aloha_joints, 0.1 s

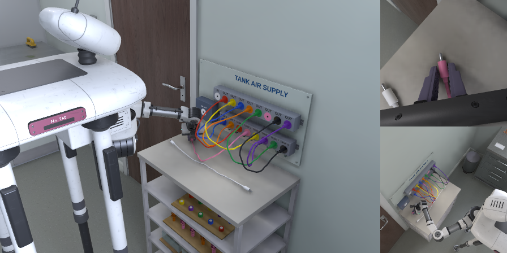R joints -67 86 102 101 -51 -80 -94, 792 236 16, 31 42 -85, 80 -60 0, 18. Torso joints 654. Base. Camera -256 -932 924, 59 66 -47, 75 -66 0
[-1.167, 1.493, 1.781, 1.757, -0.893, -1.390, -1.646, 0.16, 0.654, 0.000, 0.000, 0.000]

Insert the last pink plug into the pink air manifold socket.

[-1.167, 1.493, 1.781, 1.757, -0.893, -1.390, -1.646, 0.00, 0.654, 0.000, 0.000, 0.000]
